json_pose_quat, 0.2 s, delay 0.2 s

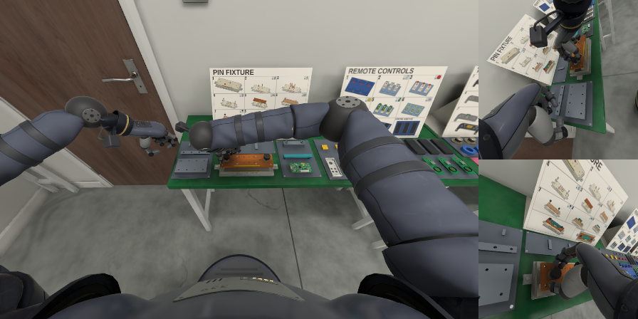R 510 50 878, 0 0 -100, 87 -49 0, 31, tips 15 24 124, 24 70 125, 6 70 126, -10 41 65, -22 40 58. L 493 262 925, 0 0 -100, -58 81 -1, 11, tips 18 -28 106, 17 -66 108, 7 -43 74, -10 -40 66, -21 -39 59. Base. Head 0 52. Camera 125 0 1347, 62 0 -79, 0 -100 0
{"right": {"position": [0.510, 0.050, 0.878], "rotation": [0.001, -0.864, -0.504, -0.001], "gripper": 0.031, "thumb": [0.015, 0.024, 0.124], "index": [0.024, 0.070, 0.125], "middle": [0.006, 0.070, 0.126], "ring": [-0.010, 0.041, 0.065], "little": [-0.022, 0.040, 0.058]}, "left": {"position": [0.493, 0.262, 0.925], "rotation": [0.001, -0.305, 0.952, -0.003], "gripper": 0.011, "thumb": [0.018, -0.028, 0.106], "index": [0.017, -0.066, 0.108], "middle": [0.007, -0.043, 0.074], "ring": [-0.010, -0.040, 0.066], "little": [-0.021, -0.039, 0.059]}, "base": [0.000, 0.000, 0.000], "head": [0.000, 0.908]}

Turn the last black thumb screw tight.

{"right": {"position": [0.509, 0.049, 0.878], "rotation": [-0.001, -0.564, -0.826, 0.002], "middle": [0.006, 0.070, 0.125], "ring": [-0.010, 0.040, 0.066], "little": [-0.021, 0.039, 0.060]}, "left": {"gripper": 0.012, "thumb": [0.017, -0.028, 0.106]}, "head": [-0.002, 0.908]}
